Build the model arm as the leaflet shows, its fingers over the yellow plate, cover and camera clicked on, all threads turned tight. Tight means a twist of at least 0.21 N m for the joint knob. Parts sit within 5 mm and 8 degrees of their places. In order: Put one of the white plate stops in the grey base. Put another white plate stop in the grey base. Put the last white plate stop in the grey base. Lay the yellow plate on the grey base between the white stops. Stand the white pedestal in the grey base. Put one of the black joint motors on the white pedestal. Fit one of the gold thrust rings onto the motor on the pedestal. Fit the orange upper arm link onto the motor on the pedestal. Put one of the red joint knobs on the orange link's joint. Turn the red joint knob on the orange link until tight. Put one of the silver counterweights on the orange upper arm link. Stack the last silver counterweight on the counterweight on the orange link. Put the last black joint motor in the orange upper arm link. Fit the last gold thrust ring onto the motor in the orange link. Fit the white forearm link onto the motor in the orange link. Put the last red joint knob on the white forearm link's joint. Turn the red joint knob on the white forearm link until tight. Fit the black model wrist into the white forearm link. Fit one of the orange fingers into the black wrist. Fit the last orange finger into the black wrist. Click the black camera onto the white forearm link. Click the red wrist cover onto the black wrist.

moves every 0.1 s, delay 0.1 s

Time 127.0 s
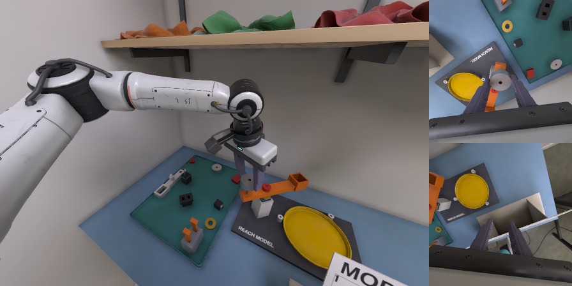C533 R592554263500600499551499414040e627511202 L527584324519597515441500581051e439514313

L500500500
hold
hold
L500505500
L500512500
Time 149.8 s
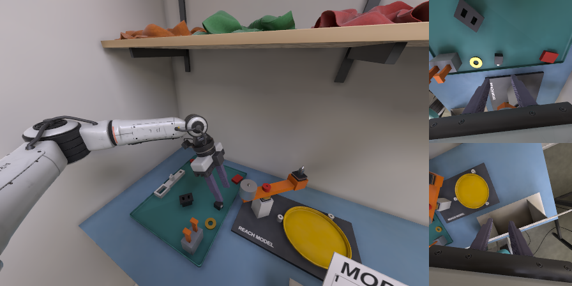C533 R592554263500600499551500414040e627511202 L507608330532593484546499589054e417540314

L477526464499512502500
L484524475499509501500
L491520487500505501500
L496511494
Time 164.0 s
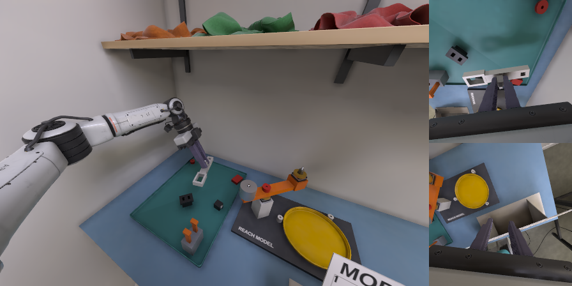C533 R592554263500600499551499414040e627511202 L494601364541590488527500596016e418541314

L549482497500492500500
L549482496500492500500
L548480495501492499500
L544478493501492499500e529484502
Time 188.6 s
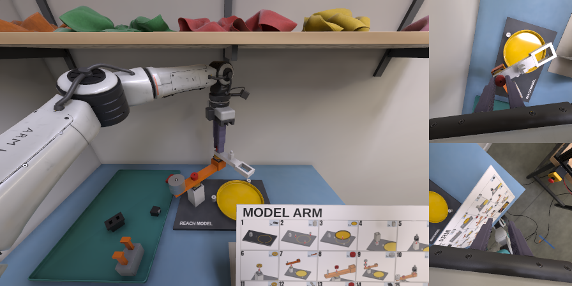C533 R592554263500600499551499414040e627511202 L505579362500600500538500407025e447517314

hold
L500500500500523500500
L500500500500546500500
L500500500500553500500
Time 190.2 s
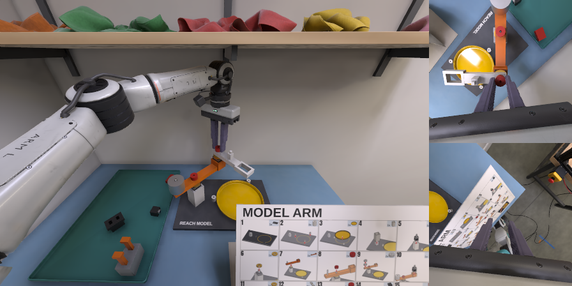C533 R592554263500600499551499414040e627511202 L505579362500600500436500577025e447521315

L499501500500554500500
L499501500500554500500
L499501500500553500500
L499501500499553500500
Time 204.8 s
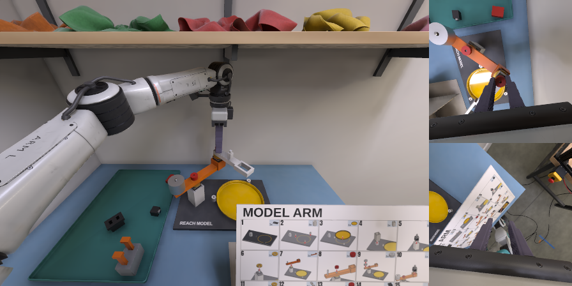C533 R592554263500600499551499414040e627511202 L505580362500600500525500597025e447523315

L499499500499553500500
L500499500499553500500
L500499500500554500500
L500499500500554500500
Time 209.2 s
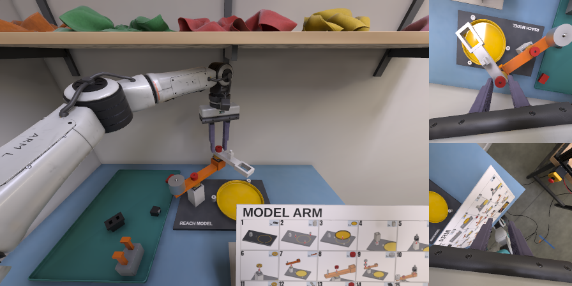C533 R592554263500600499551499414040e627511202 L505580362500600500408500462037e447520315

L500500500500450500500
L500500500500453500500
L500500500500471500500
L500500500500490500500
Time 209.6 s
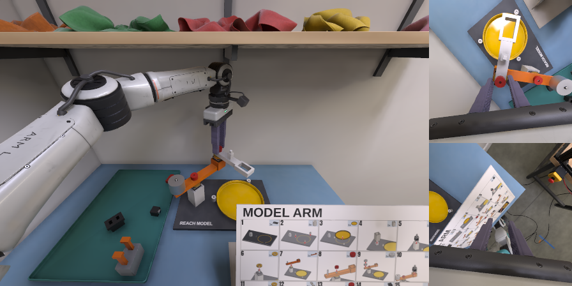C533 R592554263500600499551499414040e627511202 L505580362500600500459500409037e447519315

hold
hold
L499500500500500500493
L499500500500500500504
hold
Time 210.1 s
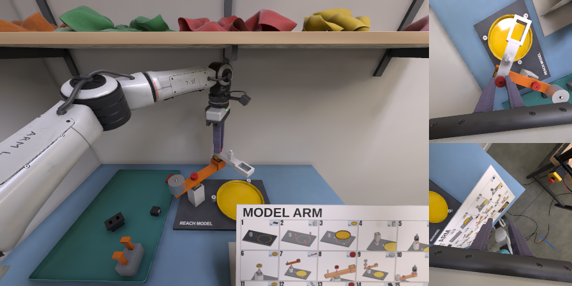C533 R592554263500600499551499414040e627511202 L505580362500600500468500405026e447519314

L500500500
hold
L500500500500504501500
L500500500500521501500e502498499
L500500500500540500500
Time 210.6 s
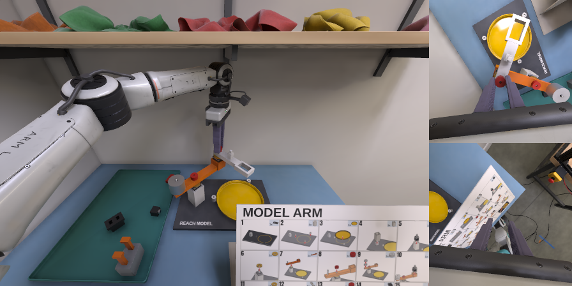C533 R592554263500600499551499414040e627511202 L504580362500600500455500411026e447519314

L500500500500548500500
L500500500500549500500
L500500500500549500500
L500500500500549500500
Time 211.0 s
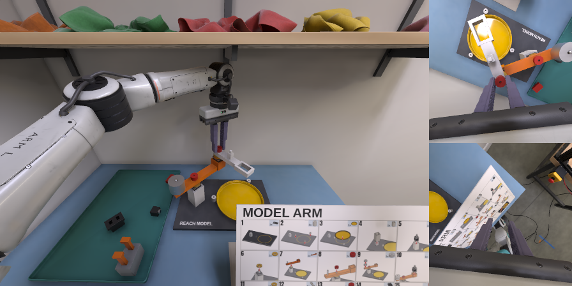C533 R592554263500600499551499414040e627511202 L504580362499600500406499466025e447520315

L500500500500549499500
L500500499500549499500
L500500499500549500500
L500500500499549500500
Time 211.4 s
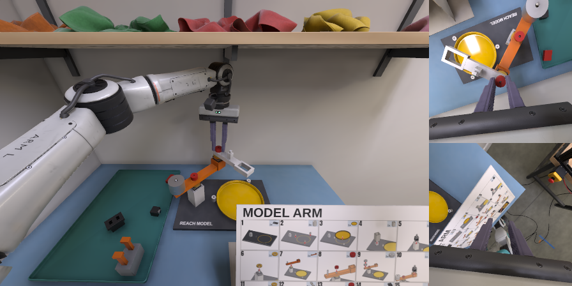C533 R592554263500600499551499414040e627511202 L504580362500600500405500531025e447521315

L500500500499549500500
L500500499500549499500
L500500499500550499500
L500500500499550500500
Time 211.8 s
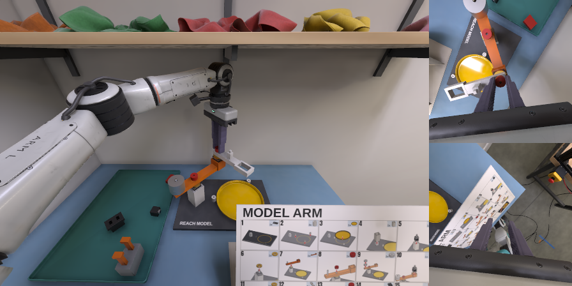C533 R592554263500600499551499414040e627511202 L504580362500600500452500588026e447523315

L500500500499549500500
L500500499500548500500
L499500499500543499500
L499500500499537500500
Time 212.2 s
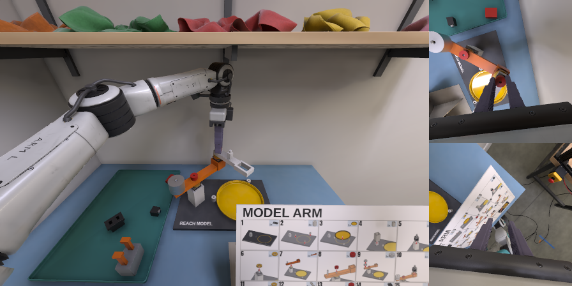C533 R592554263500600499551499414040e627511202 L505580362500600500531500595026e446524316

L500500500499534500500
L500500500500533500500
L499500500500534500500
L499500500500532500500
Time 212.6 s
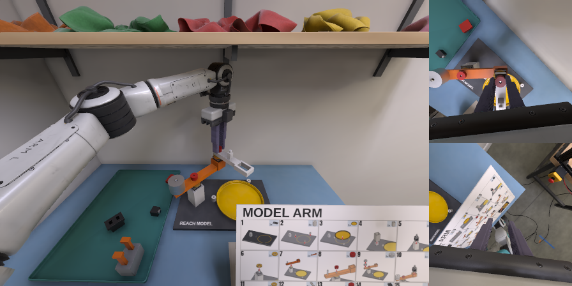C533 R592554263500600499551499414040e627511202 L505580362500600500574500567026e447525316

L500500500500520500500
hold
hold
L500500500500513500510
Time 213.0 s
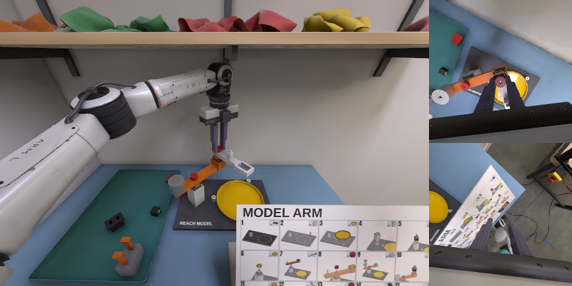C533 R592554263500600499551499414040e627511202 L505580362500600500584500554026e447525316

L500500500500522500500
L499500500500516500500
hold
hold
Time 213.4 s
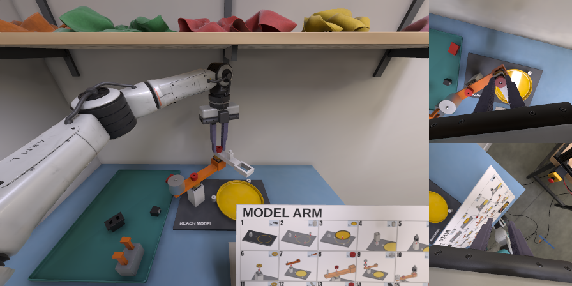C533 R592554263500600499551499414040e627511202 L505580362500600500594500535027e447525316

hold
hold
hold
hold
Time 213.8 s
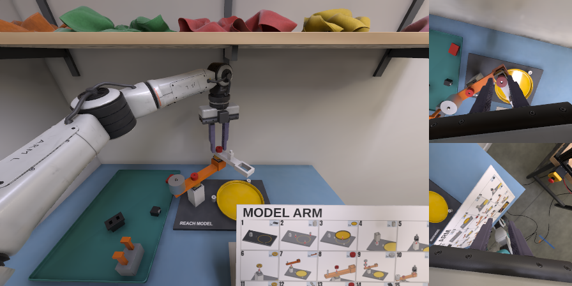C533 R592554263500600499551499414040e627511202 L504580362500600500594500534036e447525316

Le501495499
Le500488497
Le501486497
Le502485496
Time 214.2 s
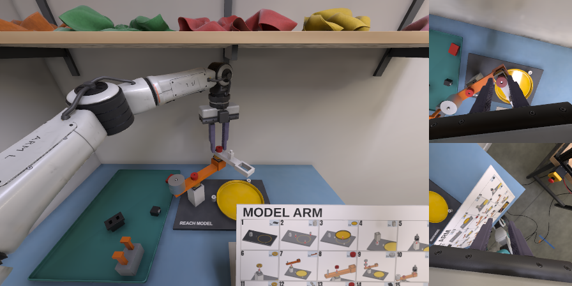C533 R592554263500600499551499414040e627511202 L504580362500600500594500534036e447522315

Le502484495
Le504483495
Le505484495
Le505486495
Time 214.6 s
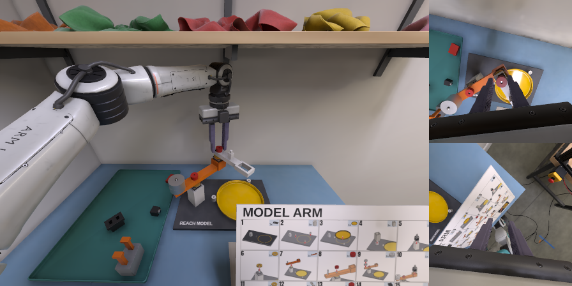C533 R592553263500600499551499414040e627511202 L504580362500600500594500534036e448515313

Le505489496
hold
hold
hold
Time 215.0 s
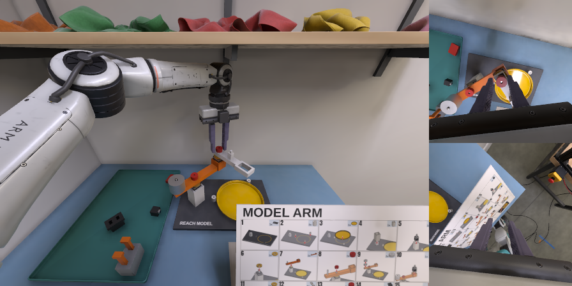C533 R592554263500600499551499414040e627511202 L504580362500600499594500534036e449511311

L500497500500500498504
L500494500500500496509
L500491500500500494500
L499490501500500493500
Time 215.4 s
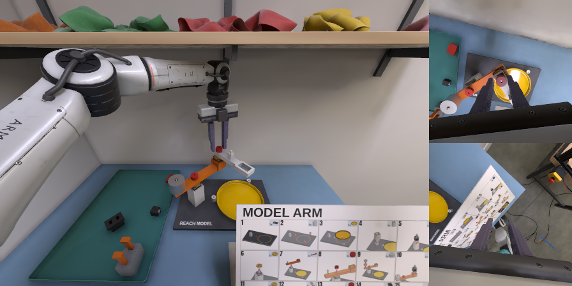C533 R592554263500600499551499414040e627511202 L504578362504600500594496534036e447510311

L495493509499499495500
L489499516498498498500
L481506516497497499500
L474509512497497499522
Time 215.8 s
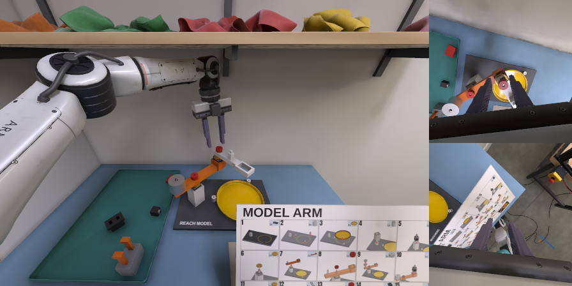C533 R592554263500600499551499414040e627511202 L499577368511599497592491537045e443513312

L468512504496496499500
L464515494496496500500
L460518485496495500500e457499495
L458519478495495499500e452499491
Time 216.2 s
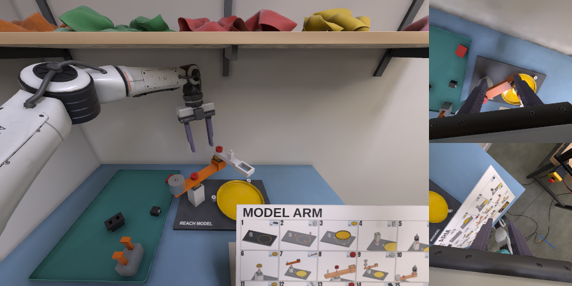C533 R592554263500600499551499414040e627511202 L486583367512599493590492542067e434515313

L458520473494495498500e451503488
L458520472494494498500
L458520471494494499500
L459520470494495499500e455518482
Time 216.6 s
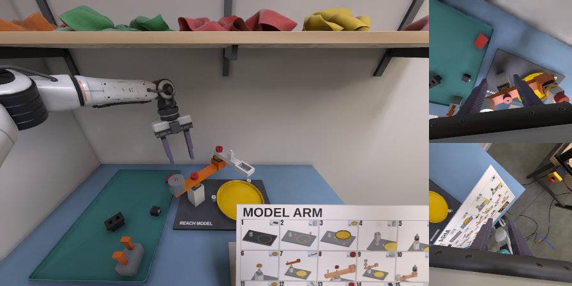C533 R592554263500600499551499414040e627511202 L467591355516598486586494551067e412516308

L459519470494495498500
L458517470494494498500
L459515469494494498500
L459513468494495498500e463523469
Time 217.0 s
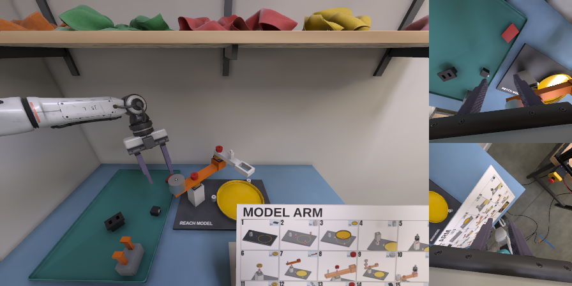C533 R592553263500600499551500414040e627511202 L449599342520596480581495559067e392523298

L458509468494495498500
L457507467494495499500
L459504466495495498500
L461503466495495498500
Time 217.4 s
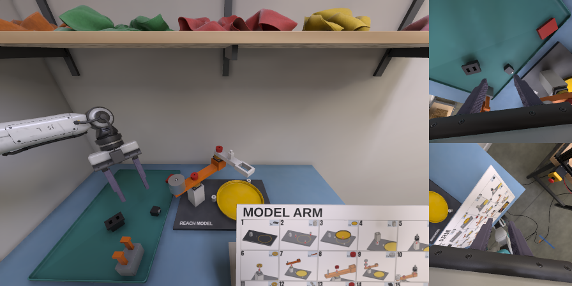C533 R592553263500600499551500414040e627511202 L427604325526593474575498566067e373536278

L466509471495495498500
L473516478495496498500
L483520486496498499500
L492520493498498500500
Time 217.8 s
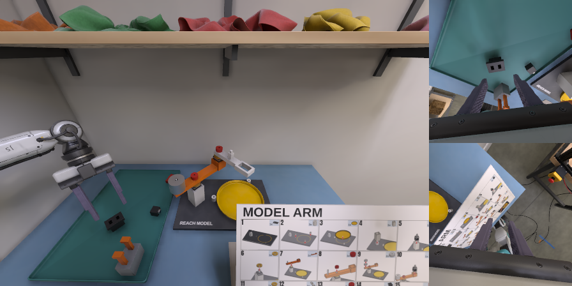C533 R592553263500600499551499414040e627511202 L416609316531590470571499571067e368543267

L498513498
hold
hold
hold
hold
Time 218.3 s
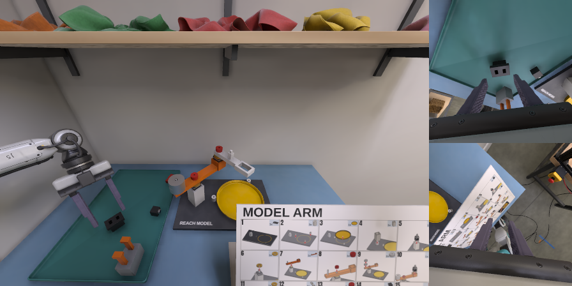C533 R592553263500600499551499414040e627511202 L415613315531590470570500572067e368543265

L500507502
L500515503500499499500
L499518501
L500515500
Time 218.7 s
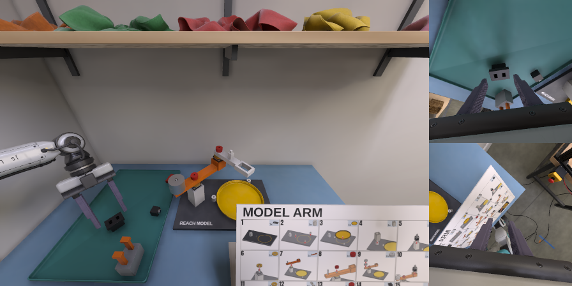C533 R592553263500600499551499414040e627511202 L415618315532590470569500572067e368543267

L500508500
L500503500
hold
L500500500500500501460
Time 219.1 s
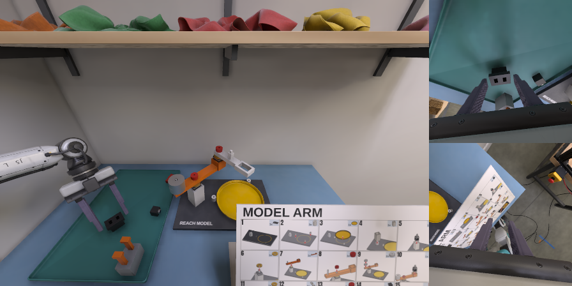C533 R592553263500600499551499414040e627511202 L415621315532590470569500572067e368543267

L500500500500500500460
L500500500500500500460
hold
hold
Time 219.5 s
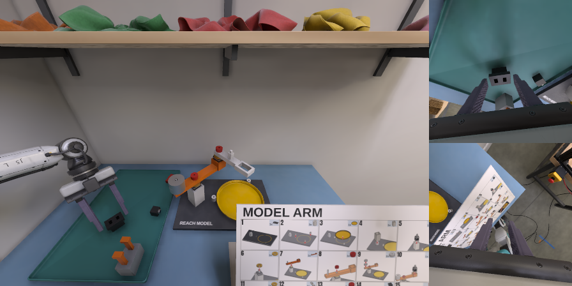C533 R592553263500600499551499414040e627511202 L415621316532590470569500572051e368543267

L500500500500500500490
L500500500500500500490
L500500500500500500490
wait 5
L502498501
L510492504
L525481508500499500500
